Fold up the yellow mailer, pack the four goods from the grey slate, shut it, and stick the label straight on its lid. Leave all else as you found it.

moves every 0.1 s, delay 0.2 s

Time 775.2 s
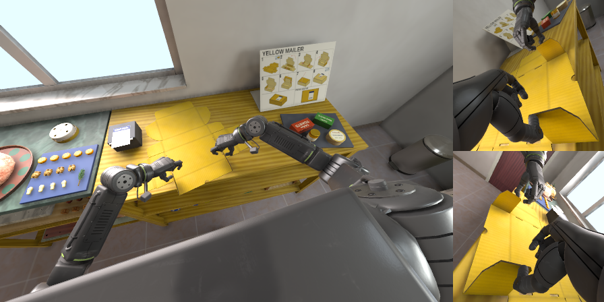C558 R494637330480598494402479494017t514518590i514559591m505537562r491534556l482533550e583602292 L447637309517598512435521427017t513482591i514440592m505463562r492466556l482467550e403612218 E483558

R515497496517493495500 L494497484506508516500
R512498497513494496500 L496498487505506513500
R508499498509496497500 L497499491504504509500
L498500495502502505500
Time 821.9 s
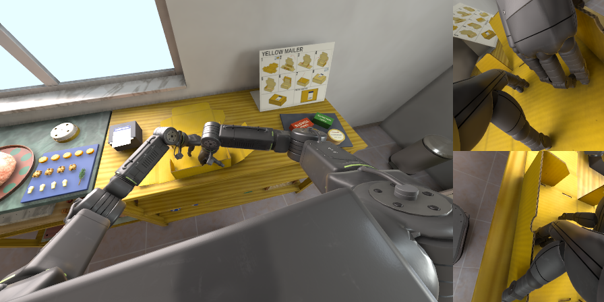C558 R483649325542590490413543525081t515488603i518589604m504586605r489590602l476588586e558594313 L465654346501600503414502449081t512507603i520411604m504410605r492467555l482467550e415602269 E483558

Rm499509500
Rt492516503
Rm499510499
Rm499511499 Lm502511503
hold
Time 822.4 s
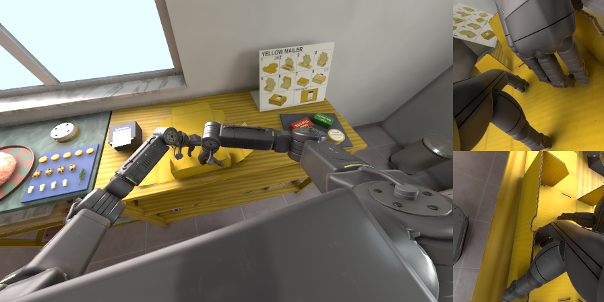C558 R483648325541590490413543525081t514490603i518589604m503587606r489590602l476588586e558594314 L465654346501600502414502450081t512507603i520411604m508414605r492467555l482467550e415602269 E483558

Rt493516503m500511499 Lm501508503
Rm500512498 Lm501507503
hold
Rm500513498 Lm500506504
Lm500505504
Rm500513498 Lm500504503
Rm500514498 Lt499502501m499503503
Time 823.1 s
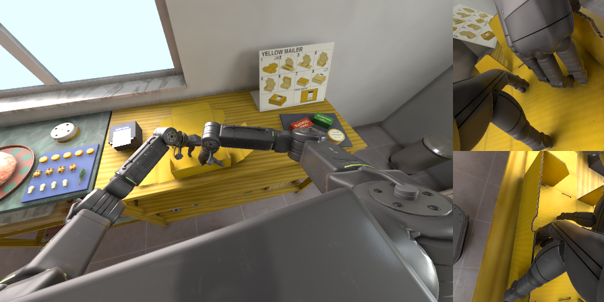C558 R483648325542590490413543525081t513489603i518589604m503587606r489590602l476588586e558594314 L465654346501600503414503450081t514507603i520411604m508414605r492467555l482467550e415602269 E483558

Rm500514497 Lt497503501
Rm501515497 Lt497503500m498502502
Lt497503499m498501502
Rm501515497 Lm498500502
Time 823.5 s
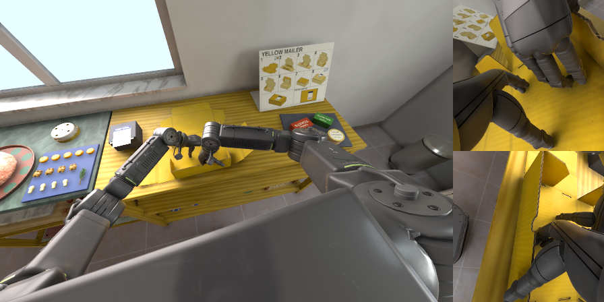C558 R483648325542590490413543525081t512490603i518589604m503588606r489590602l476588586e558594314 L465654346502600503414503450081t515508604i520411604m507414606r492467555l482467550e415602269 E483558

L497510502t498496500i500507501m499504500
Rm501516497 L496499503t499490500i500513501m499509499
L494483506497501504500t499487500i500514500m499510499
Rt495515502m501516496 L490462509t499487500i500512500m500513500
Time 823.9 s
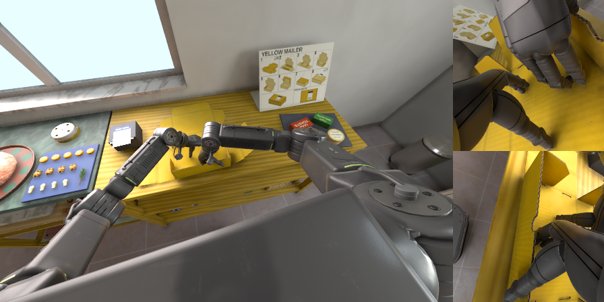C558 R483648325542590490413543525081t512490603i518589604m503588605r489590602l476588586e557594314 L465654346501600502413502450080t513507604i520415605m506413605r492467555l482467550e414602269 E483558

Rt497513502 L482450512502504503500t500487500i500512500m500511500
L467454515506507503500t500486500i500513500m500512500
Rt499508502m501515497 L454465518510511504500t500486500i500512500m500512500
Rt500506501 L443475522512514504500i500505500m500512500
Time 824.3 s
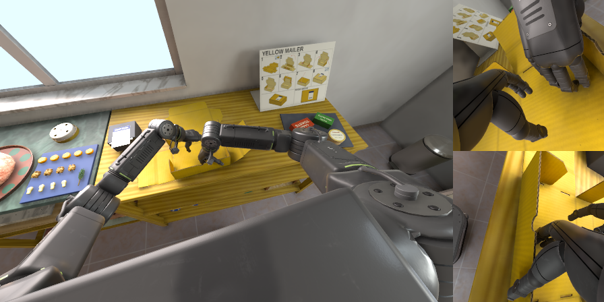C558 R483648325541591490413542525081t509496604i518589604m503589605r489590602l476588586e558594312 L462644346498600501413499451053t512493604i520429605m505426605r492467555l482467550e412598269 E483558

Rt500505501 L441481523513515505500t500497500i500505500m500505500
Rt500506501 L442484523513514505500t500498500m500505500
Rt501504501 L450491520511511504500m500501500
Rt501504501m501516498 L461502515507507503500t501491498i499505499m500505499r500499499l500499499
